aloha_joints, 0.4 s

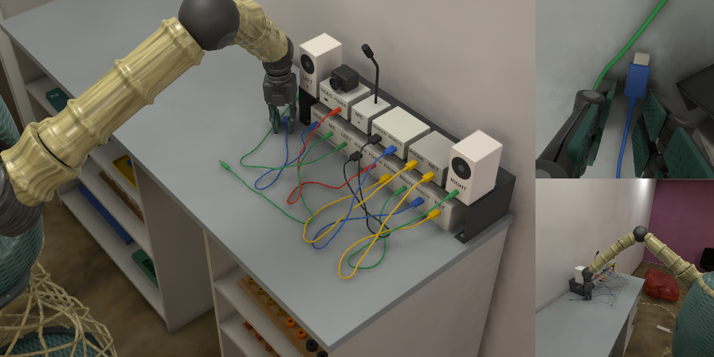R joints 123 14 25 89 -46 -46 -4, 839 -156 870, 4 -3 -100, 66 -75 5, 26. Torso joints 614. Base. Camera -213 -1402 2202, 45 57 -68, 76 -65 -4
[2.149, 0.253, 0.444, 1.553, -0.800, -0.798, -0.073, 0.24, 0.614, 0.000, 0.000, 0.000]

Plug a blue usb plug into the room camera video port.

[2.145, 0.251, 0.445, 1.548, -0.799, -0.798, -0.075, 0.00, 0.614, 0.000, 0.000, 0.000]
